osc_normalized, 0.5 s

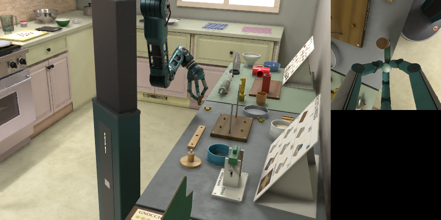R 407 63 960, 9 -20 -98, -37 90 -22, 19, tips 0 -16 152, 16 9 152, -16 9 152. Base. Camera -804 -1286 1658, 54 74 -40, 81 -59 2

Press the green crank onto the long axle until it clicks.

[-0.001, 0.000, 0.016, 0.000, 0.000, 0.000, 0.95, 0.000, 0.004, -0.001, -0.006, 0.000, -0.007, 0.002, -0.001, -0.007, 0.000, 0.000, 0.000]
